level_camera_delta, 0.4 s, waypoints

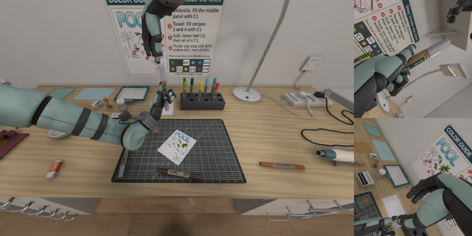R -56 87 313, -9 100 3, -45 -7 89, 32, tips 12 17 105, 20 61 105, 5 61 105. L 9 193 310, 89 -45 -5, -1 10 -100, 0, tips 55 -81 66, 19 -38 48, 5 -37 46. Base. Head 0 23. Camera 430, 0 69 72, 100 0 0

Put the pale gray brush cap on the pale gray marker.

R452483492498513556501t500500500i500500500m500501500 L500500500t499500500i500497498m500495498 B500500500
